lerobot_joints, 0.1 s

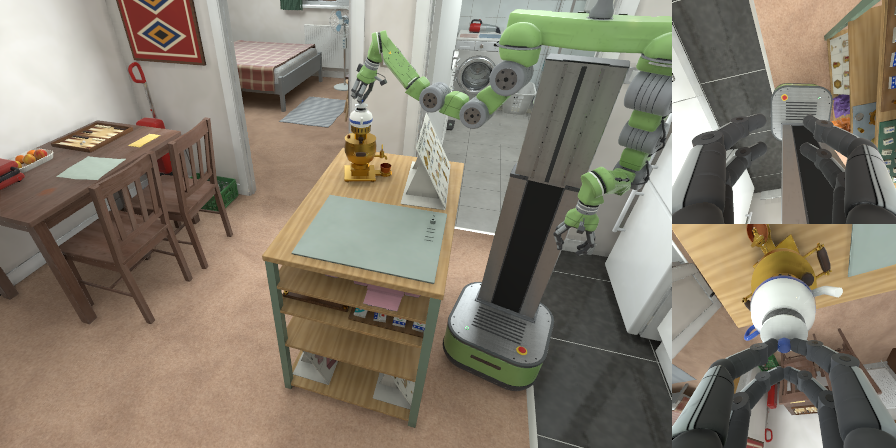R joints 95 32 54 44 129 138 34, 40 -816 1239, 0 -37 -93, 100 -1 0, 10, tips 18 -12 146, 18 14 146, -18 5 146, -18 -6 146. L joints -21 -27 -6 143 125 142 -125, 238 132 937, 0 0 -100, 0 -100 0, 40, tips 18 28 146, 18 -28 146, -18 -28 146, -18 28 146. Torso joints 840. Base. Camera 1540 21 1794, -68 -44 -58, -53 85 -2
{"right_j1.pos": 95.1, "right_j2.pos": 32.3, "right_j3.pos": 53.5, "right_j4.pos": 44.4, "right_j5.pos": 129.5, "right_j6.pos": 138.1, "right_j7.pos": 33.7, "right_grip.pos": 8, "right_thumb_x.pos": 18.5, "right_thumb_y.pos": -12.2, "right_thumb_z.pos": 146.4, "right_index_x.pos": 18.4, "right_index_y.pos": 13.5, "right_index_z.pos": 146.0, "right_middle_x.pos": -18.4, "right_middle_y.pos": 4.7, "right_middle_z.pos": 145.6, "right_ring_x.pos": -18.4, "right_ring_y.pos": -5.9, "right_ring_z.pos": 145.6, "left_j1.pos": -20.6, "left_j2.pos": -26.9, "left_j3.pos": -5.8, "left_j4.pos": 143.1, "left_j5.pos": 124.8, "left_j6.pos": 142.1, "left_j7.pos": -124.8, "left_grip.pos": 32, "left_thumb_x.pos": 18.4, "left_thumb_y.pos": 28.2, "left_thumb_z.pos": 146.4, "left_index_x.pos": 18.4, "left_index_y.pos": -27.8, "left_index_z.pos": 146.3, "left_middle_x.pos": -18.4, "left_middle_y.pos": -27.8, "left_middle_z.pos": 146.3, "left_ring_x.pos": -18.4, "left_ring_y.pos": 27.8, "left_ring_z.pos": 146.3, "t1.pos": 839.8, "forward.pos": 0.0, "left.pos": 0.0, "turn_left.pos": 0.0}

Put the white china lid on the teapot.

{"right_j1.pos": 95.1, "right_j2.pos": 31.6, "right_j3.pos": 53.1, "right_j4.pos": 45.2, "right_j5.pos": 130.0, "right_j6.pos": 137.5, "right_j7.pos": 34.2, "right_grip.pos": 0, "right_thumb_x.pos": 18.4, "right_thumb_y.pos": 1.6, "right_thumb_z.pos": 140.4, "right_index_x.pos": 18.4, "right_index_y.pos": -5.4, "right_index_z.pos": 137.8, "right_middle_x.pos": -18.4, "right_middle_y.pos": -12.3, "right_middle_z.pos": 136.7, "right_ring_x.pos": -18.4, "right_ring_y.pos": 10.6, "right_ring_z.pos": 137.4, "left_j1.pos": -20.7, "left_j2.pos": -26.9, "left_j3.pos": -5.8, "left_j4.pos": 143.1, "left_j5.pos": 124.8, "left_j6.pos": 142.1, "left_j7.pos": -124.8, "left_grip.pos": 32, "left_thumb_x.pos": 18.4, "left_thumb_y.pos": 28.0, "left_thumb_z.pos": 146.3, "left_index_x.pos": 18.4, "left_index_y.pos": -27.5, "left_index_z.pos": 146.3, "left_middle_x.pos": -18.4, "left_middle_y.pos": -27.5, "left_middle_z.pos": 146.3, "left_ring_x.pos": -18.4, "left_ring_y.pos": 27.5, "left_ring_z.pos": 146.3, "t1.pos": 839.8, "forward.pos": 0.0, "left.pos": 0.0, "turn_left.pos": 0.0}
